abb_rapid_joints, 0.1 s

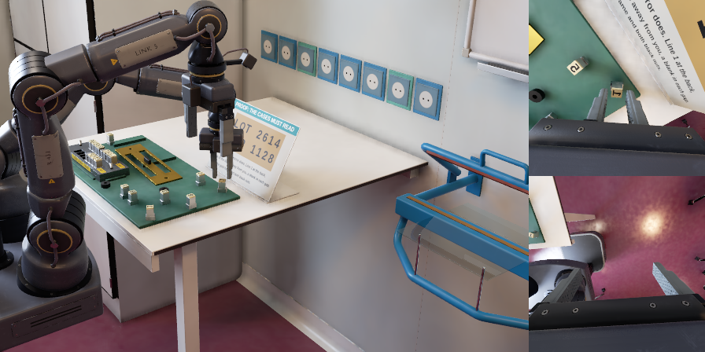R joints 27 -7 10 71 -19 109 -24, 294 -422 337, 0 0 -100, 0 -100 0, 110. L joints -41 62 -28 53 6 77 72, 568 -50 64, 0 0 -100, 75 -66 0, 28. Torso joints 510. Base. Camera -364 -1476 818, 55 73 -41, 80 -60 1
T_ROB_R: MoveAbsJ [26.8,-7.1,9.7,71.3,-18.9,108.6,-24.3], vmax, fine, tool0;
T_ROB_R: g_MoveTo 110.0;
T_ROB_L: MoveAbsJ [-41.0,62.1,-27.7,52.8,6.2,76.9,71.7], vmax, fine, tool0;
T_ROB_L: g_MoveTo 28.0;
Set_torso [509.9];
Set_base [0.0,0.0,0.0];

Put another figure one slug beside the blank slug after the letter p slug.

T_ROB_L: MoveAbsJ [-40.6,63.2,-27.3,54.7,6.3,74.1,71.1], vmax, fine, tool0;
